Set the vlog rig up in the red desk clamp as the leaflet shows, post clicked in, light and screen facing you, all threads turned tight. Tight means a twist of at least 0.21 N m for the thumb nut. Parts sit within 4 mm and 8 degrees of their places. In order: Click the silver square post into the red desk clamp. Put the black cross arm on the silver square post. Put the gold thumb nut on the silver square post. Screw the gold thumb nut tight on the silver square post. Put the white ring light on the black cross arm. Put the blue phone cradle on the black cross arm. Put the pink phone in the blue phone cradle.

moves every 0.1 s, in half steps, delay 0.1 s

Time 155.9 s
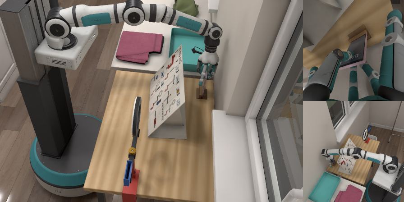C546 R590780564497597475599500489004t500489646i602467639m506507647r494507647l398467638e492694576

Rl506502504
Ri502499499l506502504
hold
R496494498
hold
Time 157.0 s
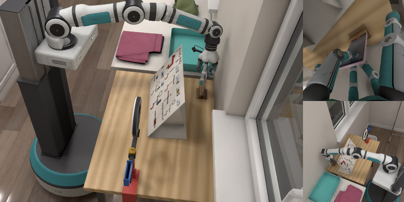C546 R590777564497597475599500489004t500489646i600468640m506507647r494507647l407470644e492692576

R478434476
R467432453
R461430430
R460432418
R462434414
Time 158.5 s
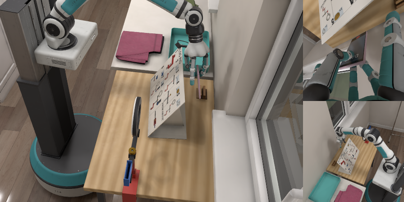C546 R565728510520593469597478496003t500489646i600468640m506507647r494507647l409470644e458641557

R454444410495496479500
R450446411493496480500
R448450412493494480500
R446454413493494480500
R442458411493496480500
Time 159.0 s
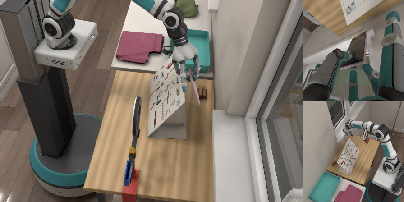C546 R553714486538586466592460502003t500489646i600468640m506507647r494507647l409470645e442632553

R438462412493496480500
R436468413493496480500
R434472412496498491500
R434476412500502503500
R436478413503504515500
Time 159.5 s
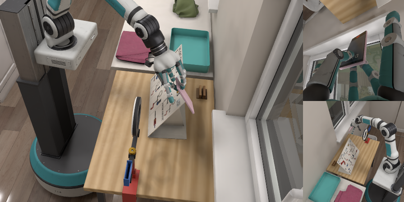C546 R538705463552578464584447507003t500489646i600468640m506507647r494507647l409470645e431628550

R435486414505506521500t501525481m483479479r517476478l500501500
R432490413506508523500t501525481
R428496414506508523500t501525481
R429502416504508524500t501525481l501500500
R431508416504508524500t501525482
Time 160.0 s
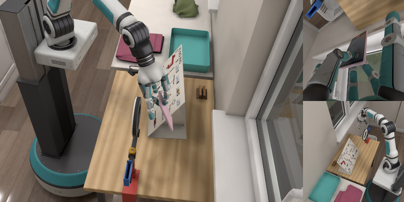C546 R518702437534588466593464500003t500489646i600468640m506507647r494507647l409471645e434634536

R434514417506508525500t501525482l501500500
R437522417506508525500t501525482l501500500
R440530418506508525500t501525482
R444538420507508527500t501525482
R453548433506508525500t501525482
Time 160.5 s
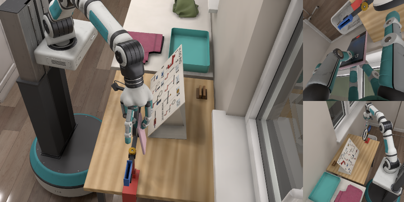C546 R502708417513595470598484492003t500489646i600468640m506507647r494507647l411471645e438645521

R464552449503506522500t501525482
R480542472500504514500t501525482
R490530490t501525482
R496514501t502525482
Rt502525482
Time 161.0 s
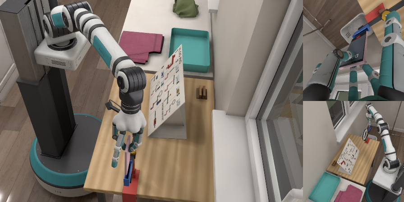C546 R493720405496596473599501488003t500489646i600468640m505507647r494507647l411471645e443660509

Rt502525482
Rt502525482
Rt502525482
Rt502525482
R499496506t502525482
R500496507t502525482
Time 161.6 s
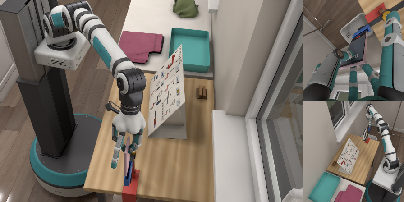C546 R493721405496596473599501488003t500489646i600468640m505507647r494507647l411471645e443660509

Rt502525482r517476477
Rt502525482
Rt502525482
Rt502525482
R498498504t502525482
R500502503502498499500t502525482
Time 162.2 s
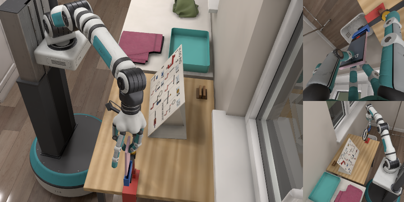C546 R493721405496596473599501488003t500489646i600468640m505507647r494507647l411471645e443660510

R500506503t502525482
R498508504499498498500t502525482
R498508504t502525482
R498506504t502525482
R500508503t502525483
